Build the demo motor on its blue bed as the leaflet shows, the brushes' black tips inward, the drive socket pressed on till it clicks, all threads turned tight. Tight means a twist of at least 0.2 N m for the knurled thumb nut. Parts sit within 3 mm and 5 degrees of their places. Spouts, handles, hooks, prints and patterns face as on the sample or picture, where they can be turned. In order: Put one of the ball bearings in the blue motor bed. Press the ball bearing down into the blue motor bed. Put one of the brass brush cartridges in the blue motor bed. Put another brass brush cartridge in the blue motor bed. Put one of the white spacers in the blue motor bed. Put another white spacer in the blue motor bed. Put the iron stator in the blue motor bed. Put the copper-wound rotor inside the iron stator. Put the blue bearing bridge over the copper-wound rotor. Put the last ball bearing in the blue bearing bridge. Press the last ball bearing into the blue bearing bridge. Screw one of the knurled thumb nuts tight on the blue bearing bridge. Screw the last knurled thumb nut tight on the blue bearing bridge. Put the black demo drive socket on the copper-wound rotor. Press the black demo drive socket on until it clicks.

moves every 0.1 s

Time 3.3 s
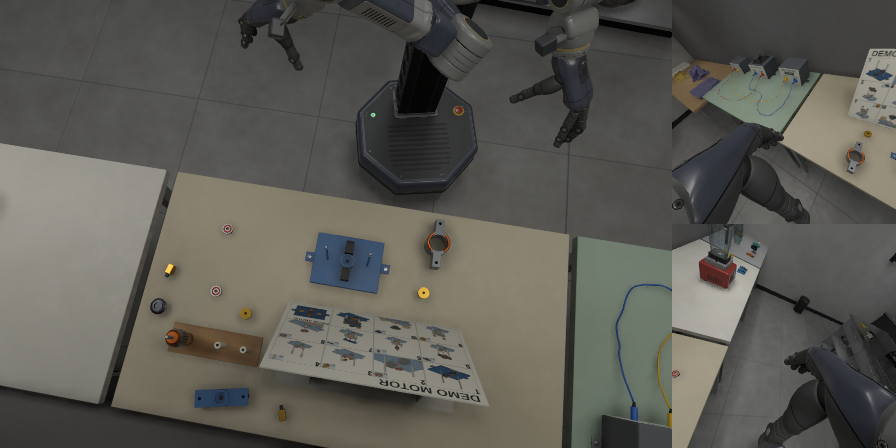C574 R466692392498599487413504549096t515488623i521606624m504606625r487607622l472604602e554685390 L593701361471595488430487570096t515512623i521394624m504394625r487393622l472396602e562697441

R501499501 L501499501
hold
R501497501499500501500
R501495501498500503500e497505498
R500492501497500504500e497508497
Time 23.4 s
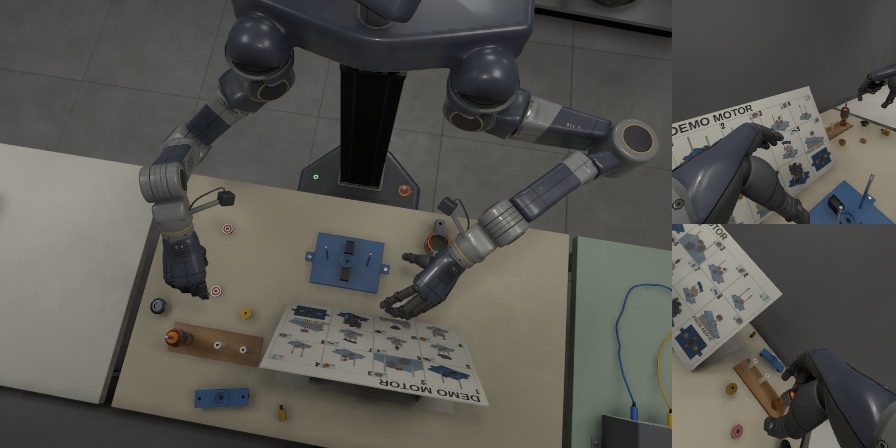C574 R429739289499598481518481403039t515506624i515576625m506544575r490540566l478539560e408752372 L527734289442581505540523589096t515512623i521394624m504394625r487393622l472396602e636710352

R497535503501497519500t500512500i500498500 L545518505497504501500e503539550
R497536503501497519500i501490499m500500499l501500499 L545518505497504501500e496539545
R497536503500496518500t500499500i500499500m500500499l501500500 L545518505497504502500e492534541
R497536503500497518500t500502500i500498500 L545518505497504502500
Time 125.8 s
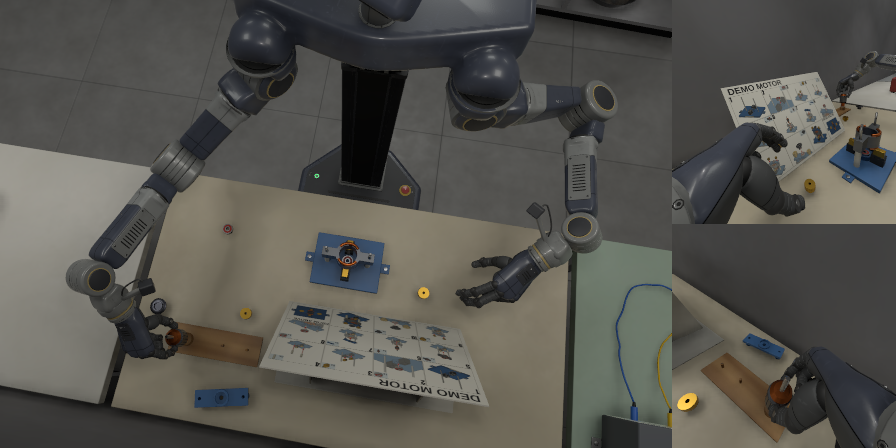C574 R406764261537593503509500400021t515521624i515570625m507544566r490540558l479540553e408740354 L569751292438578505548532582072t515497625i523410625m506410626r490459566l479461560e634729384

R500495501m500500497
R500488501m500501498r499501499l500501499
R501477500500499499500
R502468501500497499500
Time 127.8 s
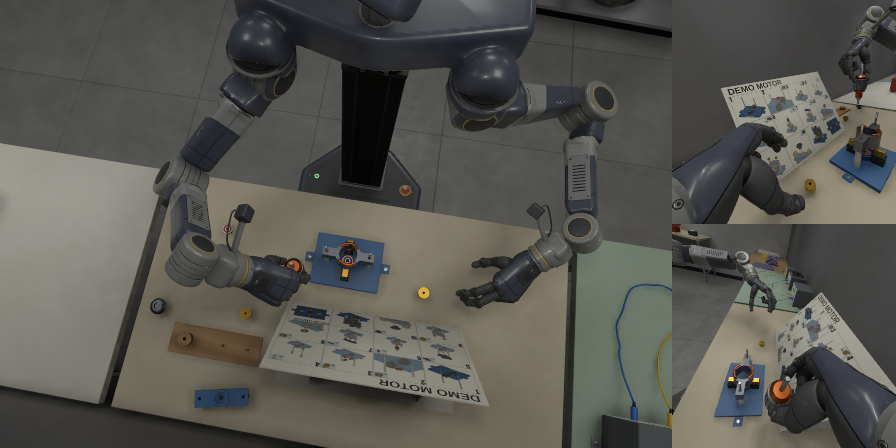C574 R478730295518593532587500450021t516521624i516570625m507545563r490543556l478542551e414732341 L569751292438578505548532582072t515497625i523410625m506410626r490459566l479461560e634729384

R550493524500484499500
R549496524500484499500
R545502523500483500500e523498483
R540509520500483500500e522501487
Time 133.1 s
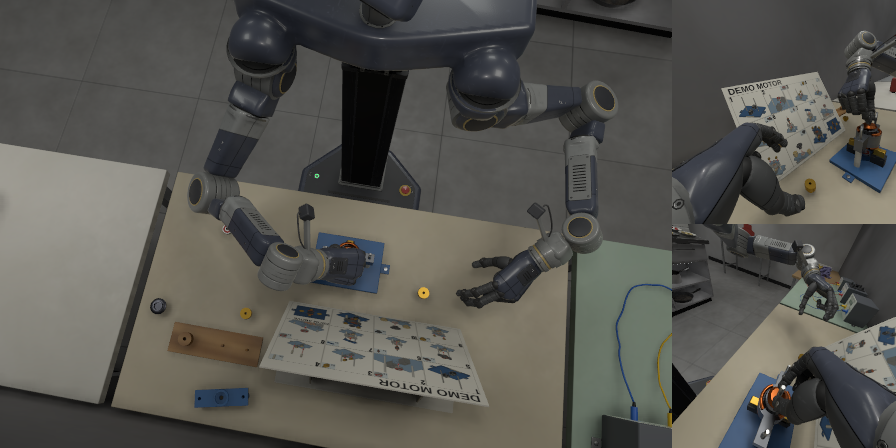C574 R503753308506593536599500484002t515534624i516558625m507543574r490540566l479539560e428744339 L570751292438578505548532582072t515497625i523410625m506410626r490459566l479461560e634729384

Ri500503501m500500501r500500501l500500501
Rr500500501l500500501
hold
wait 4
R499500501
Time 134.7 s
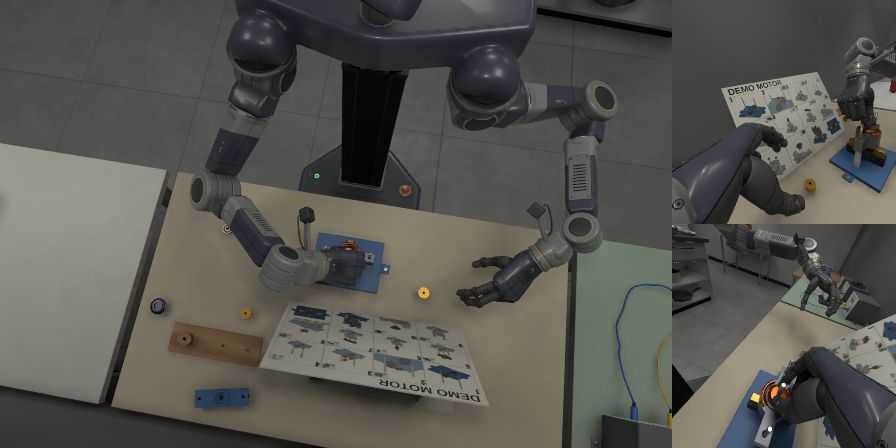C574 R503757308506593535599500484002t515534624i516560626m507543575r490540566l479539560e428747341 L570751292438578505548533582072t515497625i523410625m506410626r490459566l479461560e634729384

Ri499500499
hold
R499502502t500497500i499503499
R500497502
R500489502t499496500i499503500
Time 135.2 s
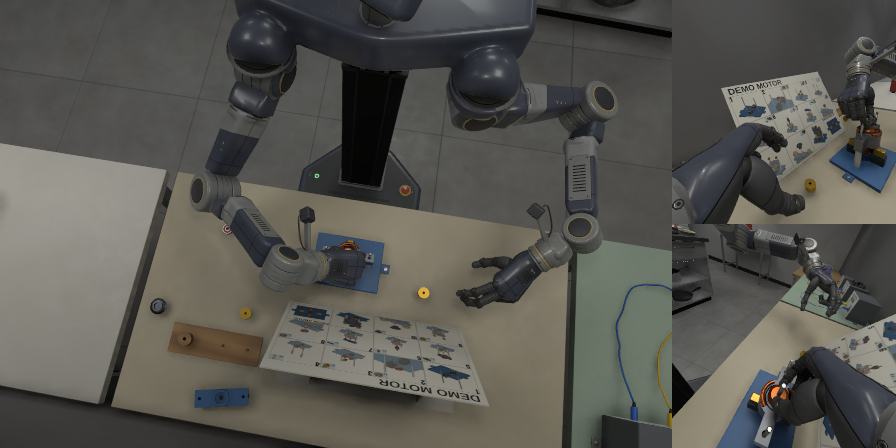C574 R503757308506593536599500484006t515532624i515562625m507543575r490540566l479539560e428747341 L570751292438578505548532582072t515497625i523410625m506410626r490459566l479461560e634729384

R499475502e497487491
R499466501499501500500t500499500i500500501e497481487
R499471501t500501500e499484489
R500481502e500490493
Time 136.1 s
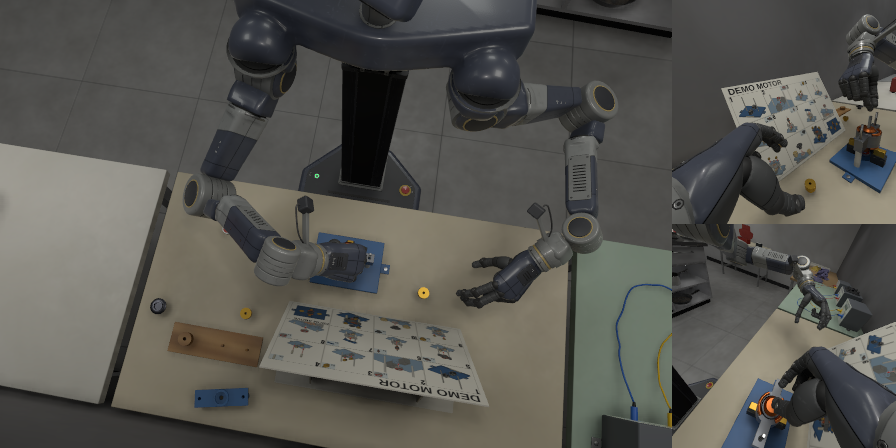C574 R503743308506593535599500483006t515531624i515562626m507543575r490540566l479539560e427739335 L570751292438578505548532582072t515497625i523410625m506410626r490459566l479461560e634729384

hold
Rt500499500i500502500
Rt500490502i500513502m499501511
Rt500474502i502527502m498514534
Rt500464499i505535499m498542546
Rt500467497i505529497m499553537
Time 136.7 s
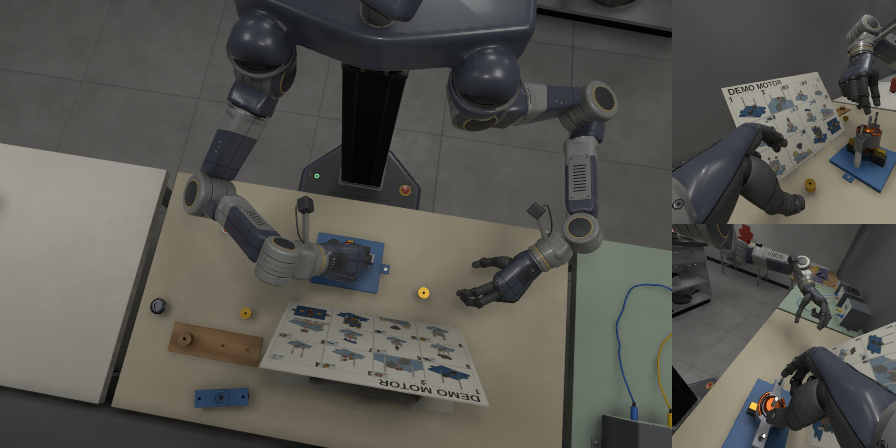C574 R503744308506593535599500483037t515514627i516583628m505549600r490540566l479539560e427739335 L570751292438578505548532582072t515497625i523410625m506410626r490459566l479461560e634729384

Ri506517497m502545516
Rm502526502
hold
hold
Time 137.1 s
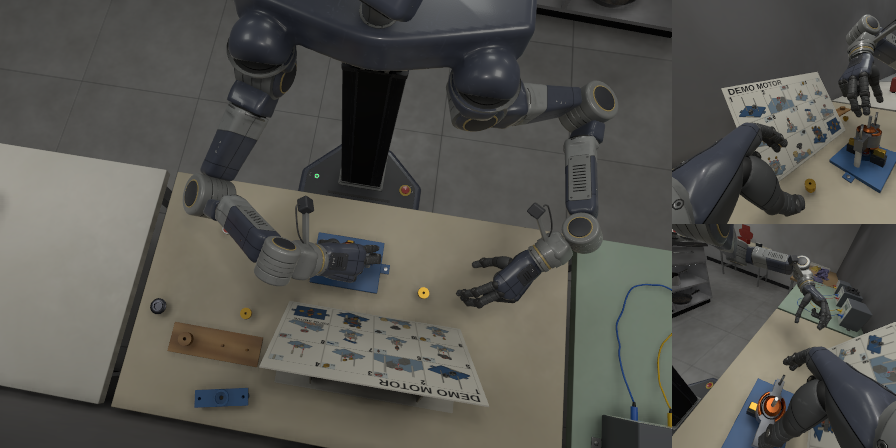C574 R503744308506593535599500483096t515488623i523604625m506604626r490540566l479539560e427739335 L570751292438578505548532582072t515497625i523410625m506410626r490459566l479461560e634729384

hold
hold
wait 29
R499491501t500505501i501499500m500499500
R496483501499502499500t500515501i501490500m500490500
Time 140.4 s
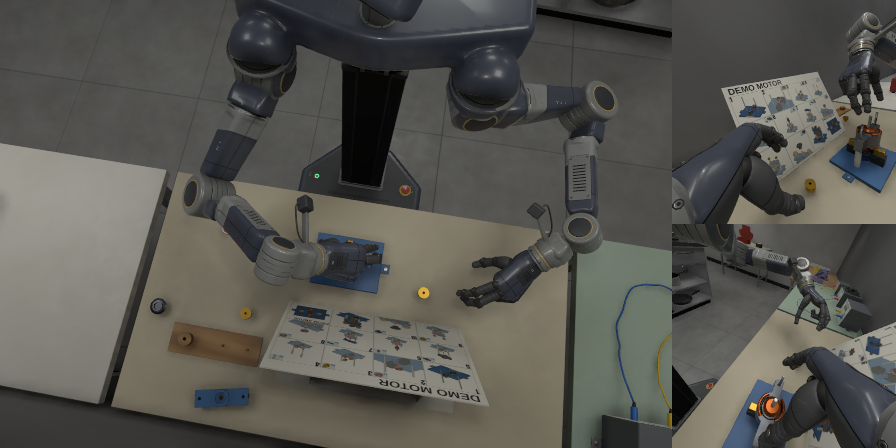C574 R503741308506593535598500483096t515491624i524601626m506605625r490540566l479539560e427738335 L570751292438578505548532582072t515497625i523410625m506410626r490459566l479461560e634729384

R483478500497509498500t500516501i500490500m500488500
R467478499496515497500t500513500i500492499m500488500
R453486497495517497500t500511500i500491499m500488500
R447497493494517496500t500507500i500489500m500488500e472512533
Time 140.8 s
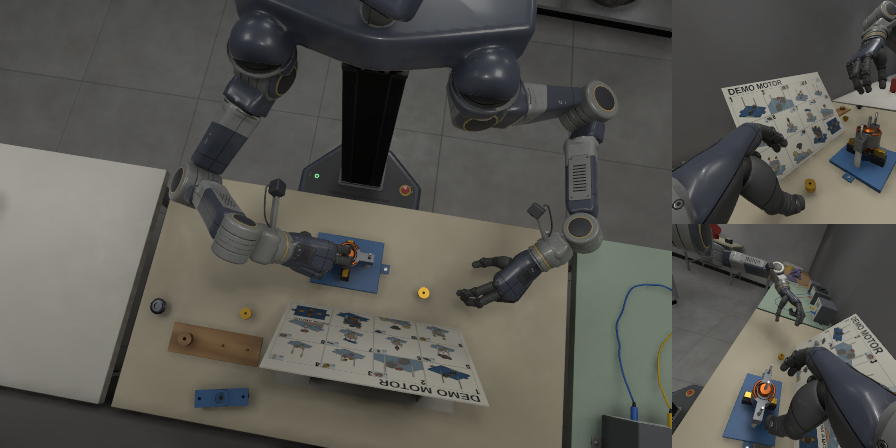C574 R488734306517595526592494462064t515509624i524588625m506588625r490540566l479539560e419739341 L569751292438578505548533582072t515497625i523410625m506410626r490459566l479461560e634729384

R449502484494517496500t500506500i500498500m500499500
R453502475494517497500t500510499i500498500m500499499r500500498l500500498
R459502467495517499500t501500500i500499500m500499500r499500500l501500500
R463502462495517500500t500502500i500495500m500495500r500500499l500500499
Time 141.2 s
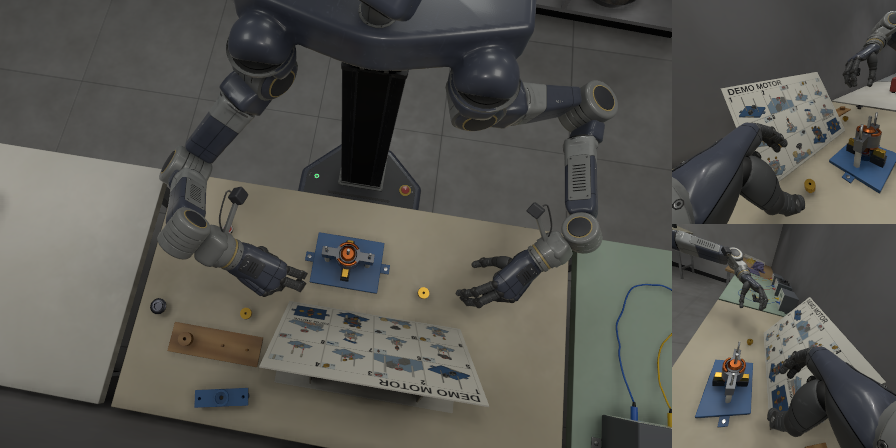C574 R469735293526596512579486440054t515515624i524584625m506585625r490540565l479539559e412743352 L569751292438578505548532582072t515497625i523410625m506410626r490459566l479461560e634729384

R467502459495516501500t500496500i500497500m500497500r500500501l500500501
R469501457495515502500m500497500e495490497
R472501456496514503500t500498500e496486492
R473501455497514503500m500499500e499485488
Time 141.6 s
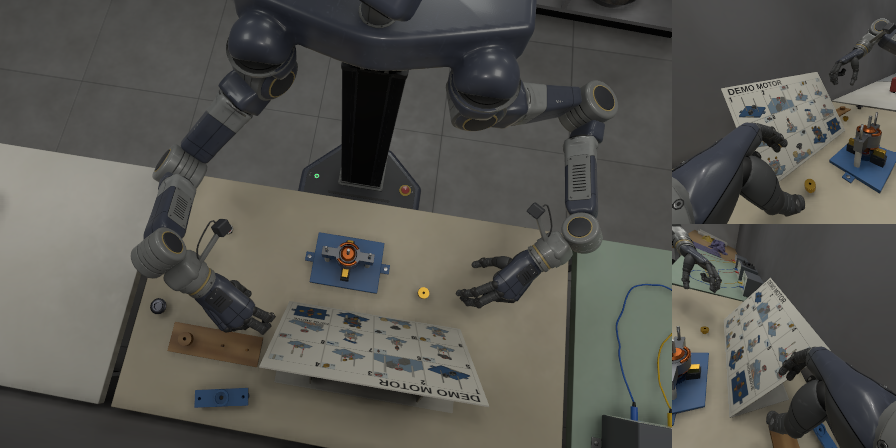C574 R455736274525597501564484425054t515513624i524581625m506581625r490540566l478539560e410739351 L569751292438578505548532582072t515497625i523410625m506410626r490459566l479461560e634729384

R475501454498514504500e501483484
R475500453499514505500e503479481
R475501453500514506500e505476479
R476503453501514507500e509474477
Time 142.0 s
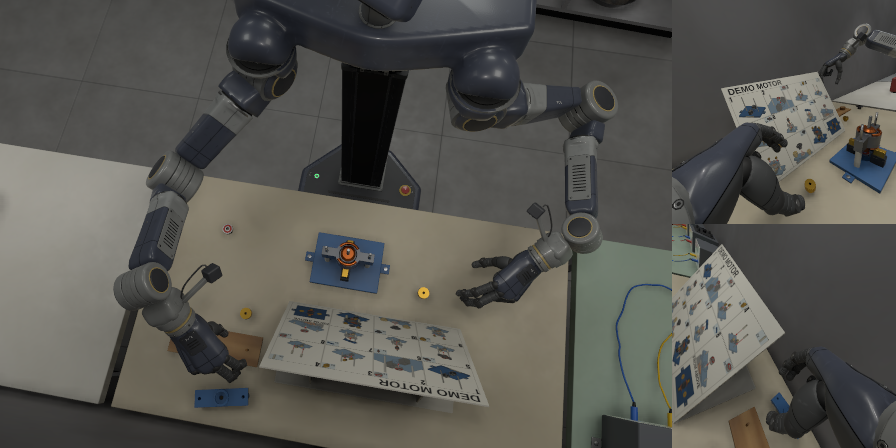C574 R443737253517598497548489413054t515512624i524581625m506581625r490540566l478539560e411730343 L569751292438578505548532582072t515497625i523410625m506410626r490459566l479461560e634729384

R477508454502515507500e512474476
R478514455503517507500
R480523460503518507500
R484532467503518507500
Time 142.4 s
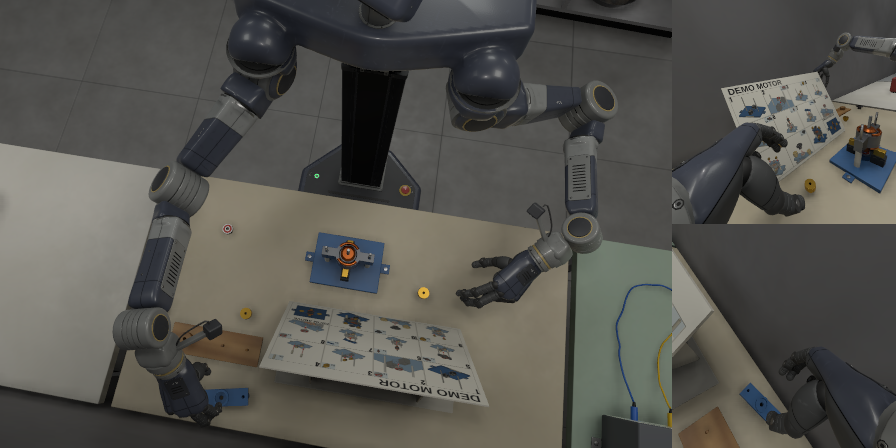C574 R433746234507600500525498403054t515512624i524581625m506581625r490540566l478539560e417720333 L569751292438578505548532582072t515497625i523410625m506410626r490459566l479461560e634729384

R489542477502518506500
R494549486500516506500
R498552494500511504500
R501548499500506502500
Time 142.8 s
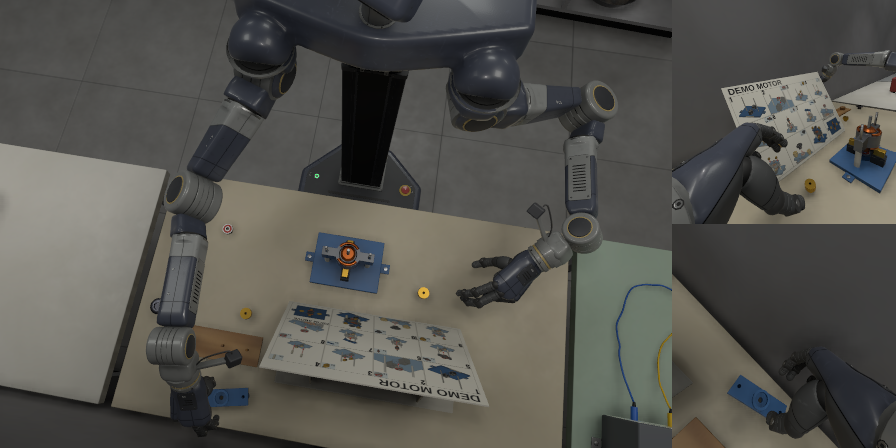C574 R430767228500600501505501400054t515512624i524581625m506581625r490540566l478539560e423725331 L569751292438578505548532582072t515497625i523410625m506410626r490459566l479461560e634729384

R501537501e505513503
R501524502499500500500
R501510502
R500502501
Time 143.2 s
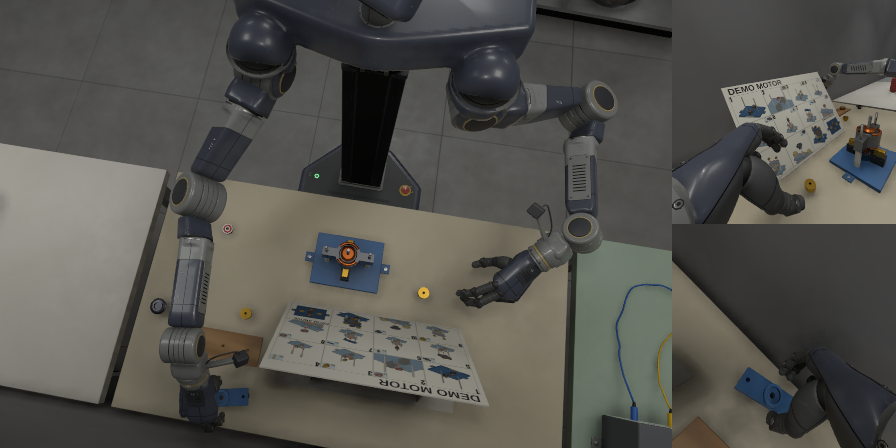C574 R430776228500600500504500400054t515512624i524581625m506581625r490540566l478539560e424730332 L569751292438578505548532582072t515497625i523410625m506410626r490459566l479461560e634729384

R500499501
hold
R500500502
R500504501
R500508501
R501511502
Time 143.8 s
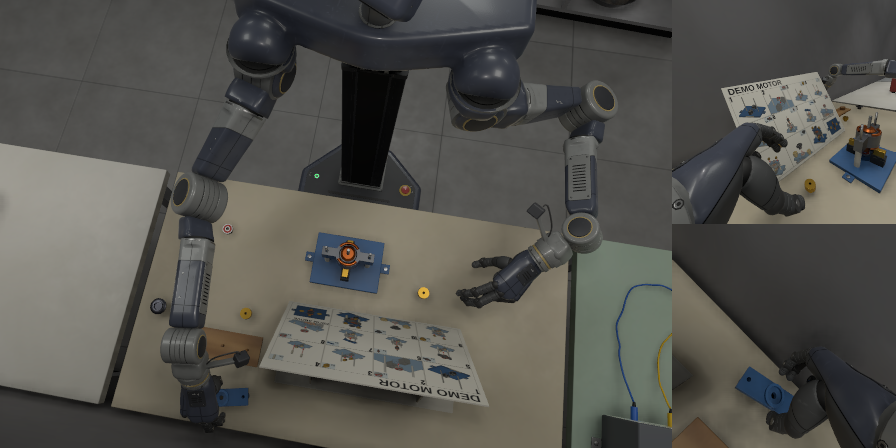C574 R431777228500600500504500400054t515512624i524581625m506581625r490540566l478539560e425730332 L569751292438578505548532582072t515497625i523410625m506410626r490459566l479461560e634729384

R501511502
R500509501
R499506501
hold
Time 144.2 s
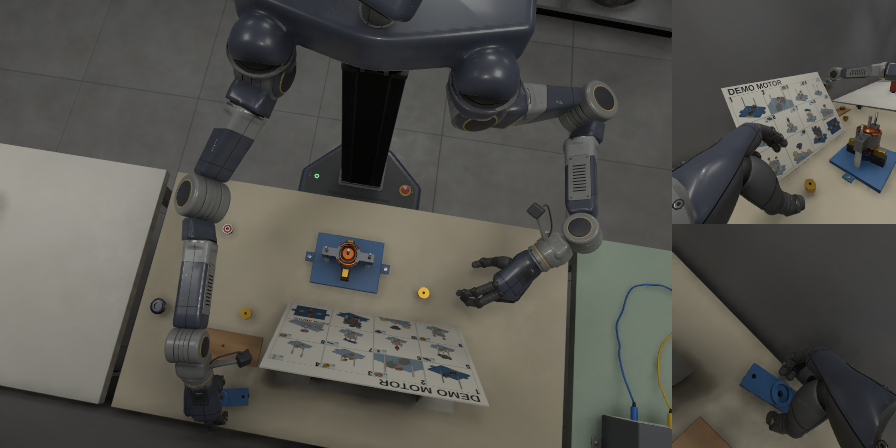C574 R431782228500600500505500400054t515512624i524581625m506581625r490540566l478539560e426732332 L569751292438578505548532582072t515497625i523410625m506410626r490459566l479461560e634729384

R500500501
hold
hold
R499499502t500504500i500496500m500496500
Rt500505500i500495500m500495500
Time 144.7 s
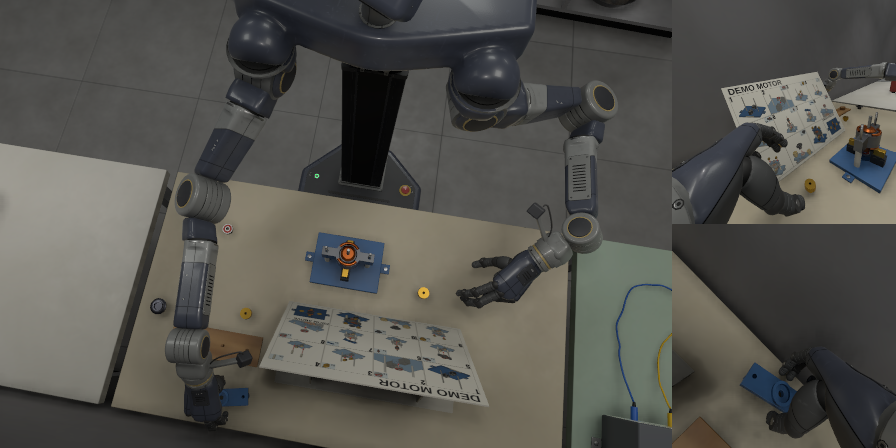C574 R431782228500600500505500400052t515513624i524580625m506580625r490540566l478539560e426732332 L569751292438578505548532582072t515497625i523410625m506410626r490459566l479461560e634729384

Rt500505500i500495500m500495500
Rt500504500i500495500m500495500
Rt500504500i500495500m500495500
Ri500495500m500495500
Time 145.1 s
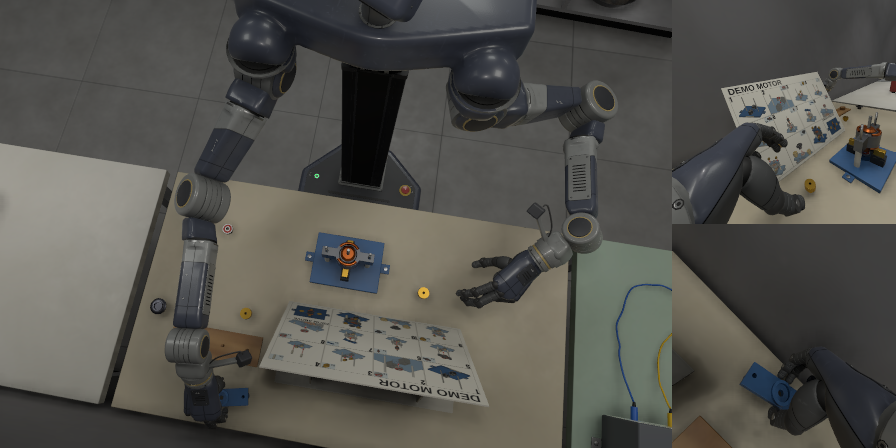C574 R431782228500600500504500400040t515519624i524574625m506573625r490540566l478539560e426732332 L569751292438578505548532582072t515497625i523410625m506410626r490459566l479461560e634729384

Rt500503500i500495500m500495500
Rt500504500i500495500m500495500
Ri500498500m500498500
Rt501515497i499494498m500494498r500500498l501500498
Rt502525493i499489497m500490496r500500497
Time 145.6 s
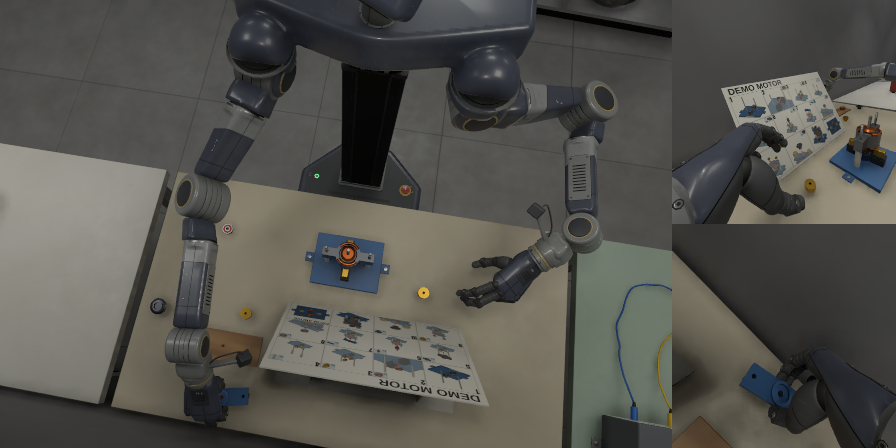C574 R431782228500600500504500400034t515521624i524570625m506570626r490540566l479539559e426732332 L569751292438578505548532582072t515497625i523410625m506410626r490459566l479461560e634729384

Rt502528491i498487496m500488495r500500497l501500497
R499499501t502529491i498485496m500486495r500500497
Rt502528492r500500497l501500497
R500498501r500500497
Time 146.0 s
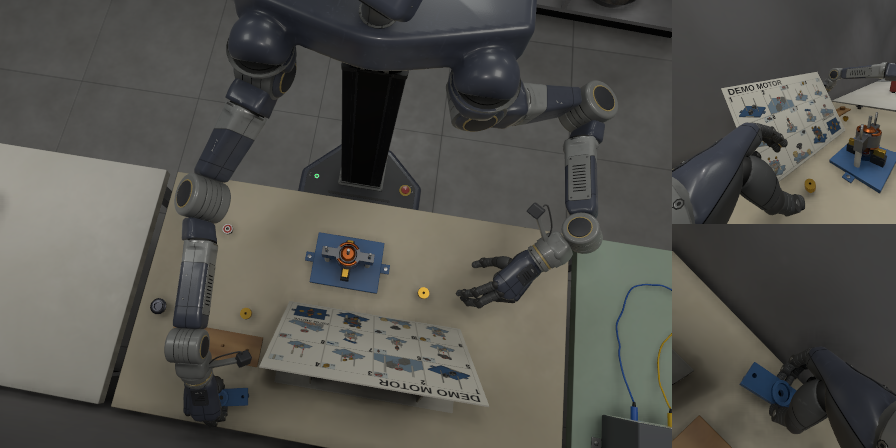C574 R431782228500600500504500400032t515522624i523569625m507569625r490540562l479539556e426732332 L569751292438578505548532582072t515497625i523410625m506410626r490459566l479461560e634729384

R500491501m499486495r500500497l500500498
R500480501499500500500r500501497l500500498
R499463502
R500450502r500501498l500501498
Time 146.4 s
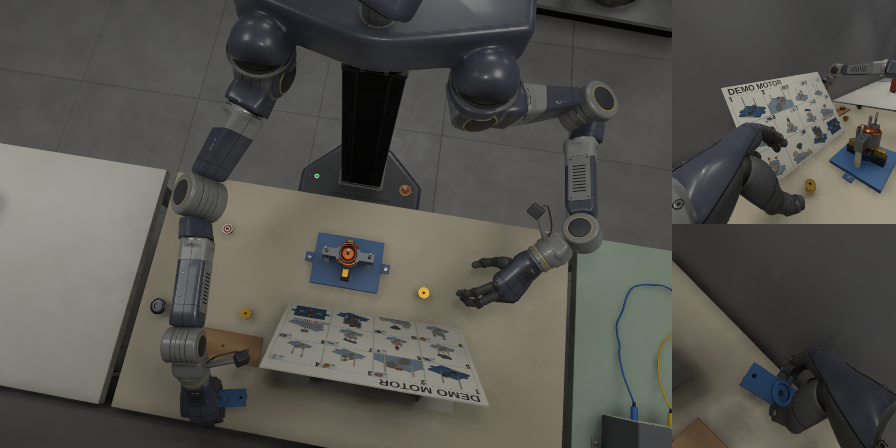C574 R431774228500600500504499400032t515522624i523569625m507569625r490541558l479539553e424730332 L569751292438578505548532582072t515497625i523410625m506410626r490459566l479461560e634729384

R500444502e493474493
R500444501e495470492
R500444501500501500500r499501499l500501499
R501443502500503499500
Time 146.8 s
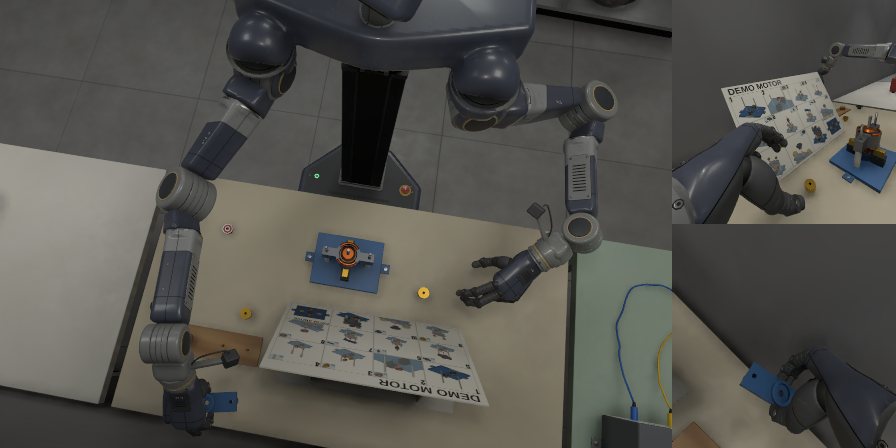C574 R431750228500600499504499400032t515522624i523569625m506569625r490541557l479540552e421719330 L569751292438578505548532582072t515497625i523410625m506410626r490459566l479461560e634729384

R502443505501504499500
R503445509501505500500t503529491r500501499l500501499
R507452520500507500500
R512461532500508500500e485491509
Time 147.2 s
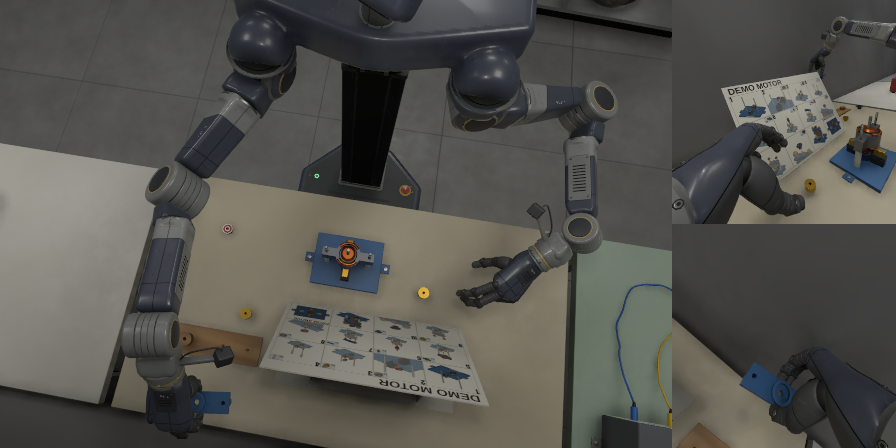C574 R433727232501600500496500400032t515522624i523569625m506569625r490542556l478542551e420708329 L570751292438578505548532582072t515497625i523410625m506410626r490459566l479461560e634729384

R516479543501508500500e481504514
R519497549501508500500e481515516
R520513551501507500500e482522518
R520520550502505500500e485526519
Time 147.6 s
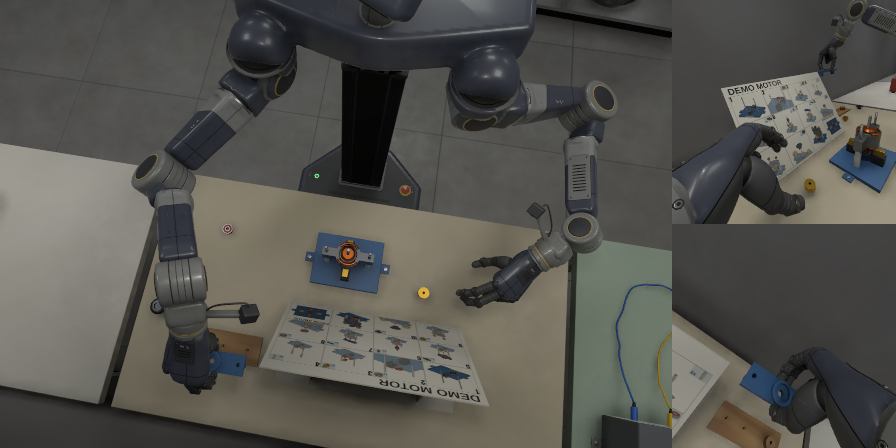C574 R441723252500600500484500401032t515522624i523569625m506569625r490542556l478542551e412713336 L569751292438578505548532582072t515497625i523410625m506410626r490459566l479461560e634729384

R519523549502505499500e489525517
R520523548501505499500e492525516
R521523548501505499500e495524515
R523521548501504500500e498521512
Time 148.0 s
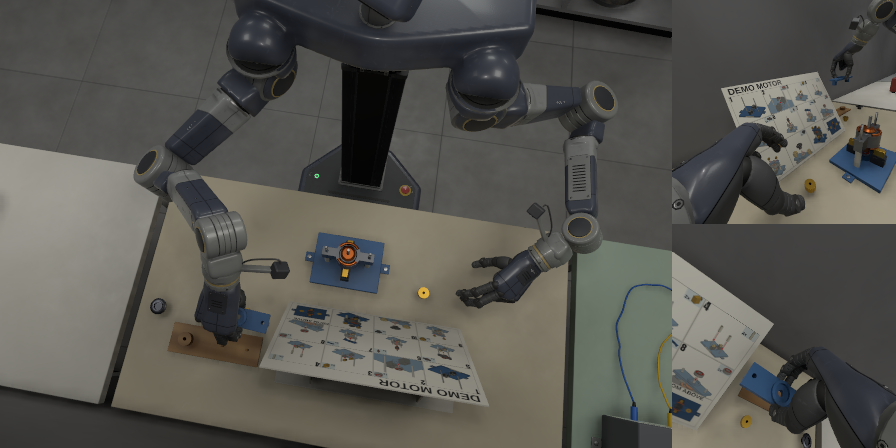C574 R448731270501600500477500403032t515522624i523569625m506569625r490542556l478542551e408724344 L569751292438578505548532582072t515497625i523410625m506410626r490459566l479461560e634729384

R529515544501503500500e499508505
R537510540e498489497
R545503533501499500500e499471487
R549497528501497500500e507460478
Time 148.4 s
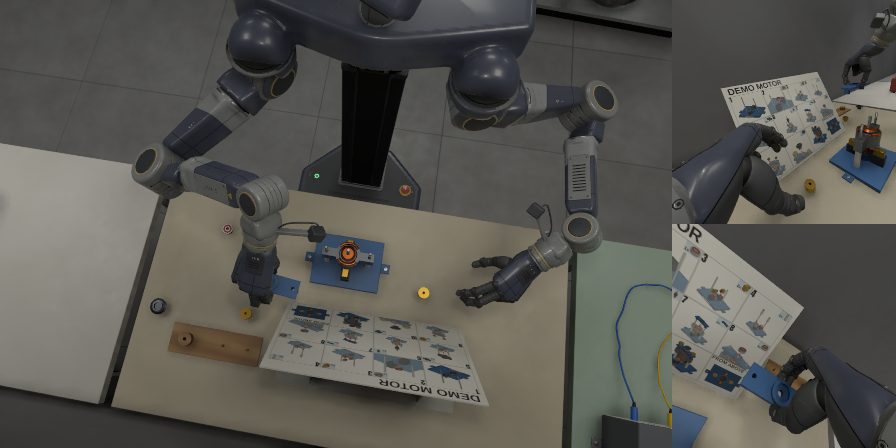C574 R465737289500600500474500403032t515522624i523569625m506569625r490542556l478542551e407721343 L569751292438578505548532582072t515497625i523410625m506410626r490459566l479461560e634729384

R551495526501497500500e516455473
R551495526500497499500e521453474
R550496526500496499500e528451476
R549499526500496500500e534453477
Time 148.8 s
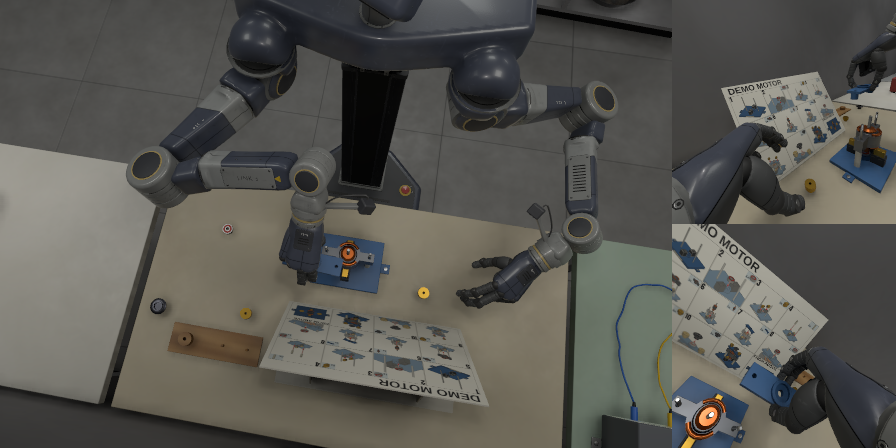C574 R487735300500600500479500402032t515522624i523569625m506569625r490542556l478542551e416700331 L569751292438578505548532582072t515497625i523410625m506410626r490459566l479461560e634729384

R546506523500497500500e537456481
R539514520500497499500e535470486
R522518512500498499500e521492491
R506517505e507504496
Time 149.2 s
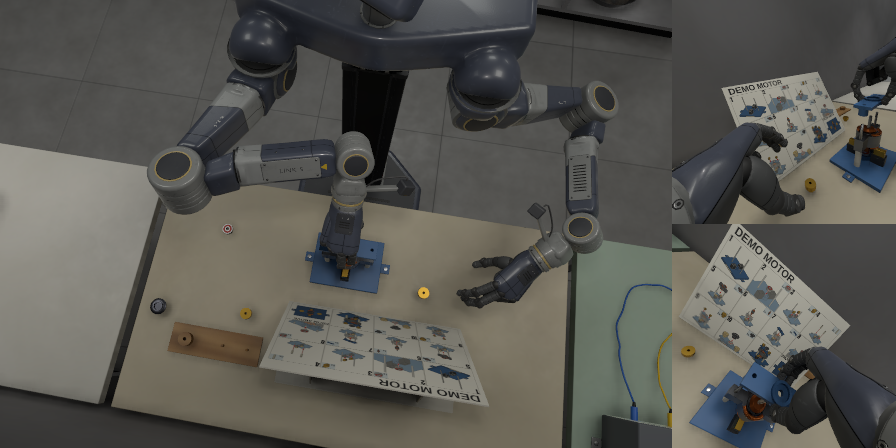C574 R504741308500600500483500401032t515522624i523569625m506569625r490542556l478542551e430687325 L570751292438578505548533582072t515497625i523410625m506410626r490459566l479461560e634729384

R499510502e500507498
Re499505499
hold
hold
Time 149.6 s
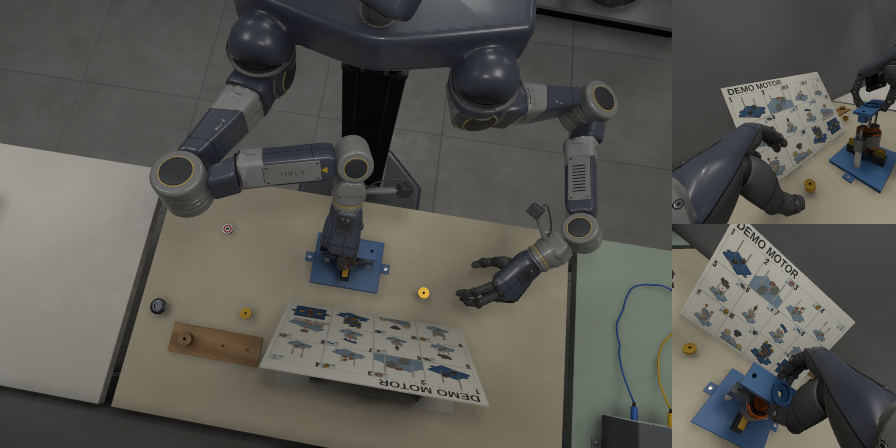C574 R504744308500600500483500401032t515522624i523569625m506569625r490542556l478542551e430689324 L569751292438578505548532582072t515497625i523410625m506410626r490459566l479461560e634729384

R499500501
R498502501500499500500
R498502501
R499501501
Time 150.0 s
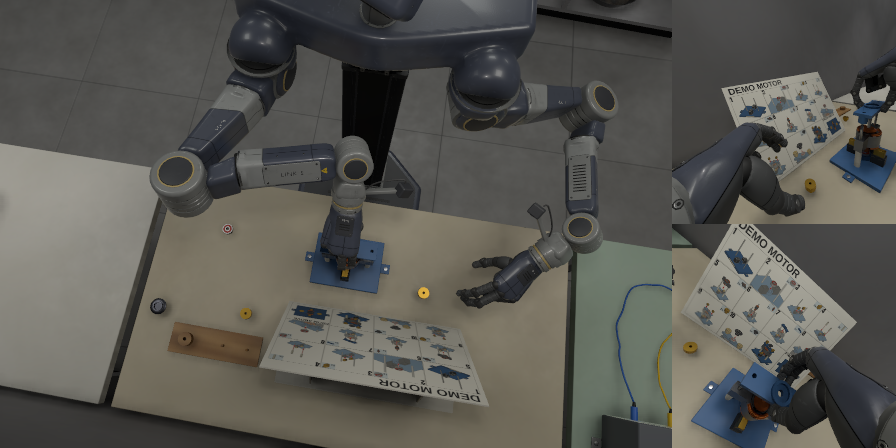C574 R503744308500600500484500401032t515522624i523569625m506569625r490542556l478542551e430690324 L570751292438578505548532582072t515497625i523410625m506410626r490459566l479461560e634729384

hold
Rt504529491i499486497m499486495r500501500
hold
hold
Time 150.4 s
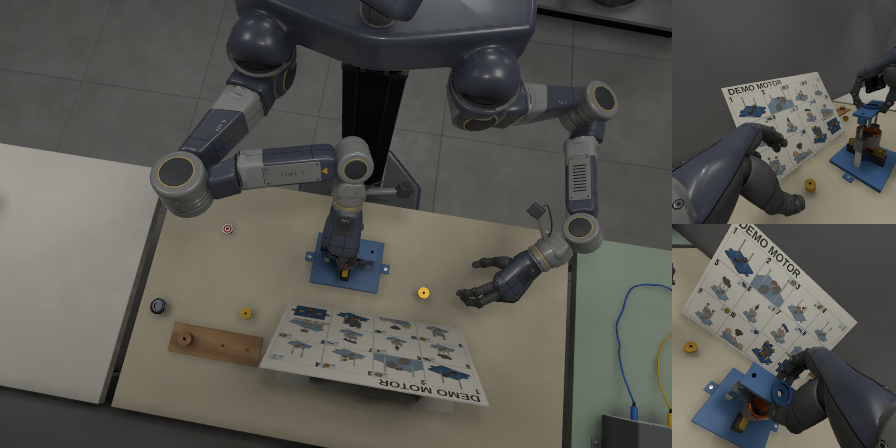C574 R504745308500600500484500401032t516522624i524569626m506569625r490543556l478542551e430690324 L570751292438578505548532582072t515497625i523410625m506410626r490459566l479461560e634729384

R498500502
R498500502500500499500
R498501502500500498500
R498502502
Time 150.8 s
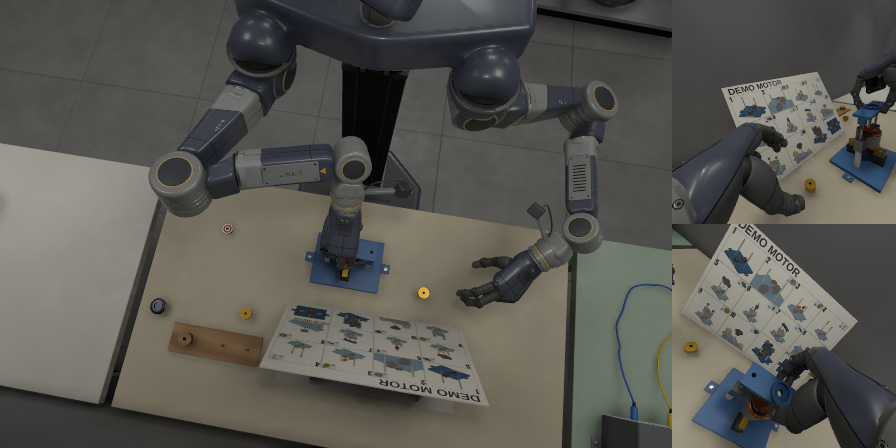C574 R503745308502600500484500401032t516522624i524569626m506569625r490543556l478542550e429691324 L570751292438578505548532582072t515497625i523410625m506410626r490459566l479461560e634729384

R499504502
R499505501501500500500t501529491
R499504500502500499500
R498504499503500499500
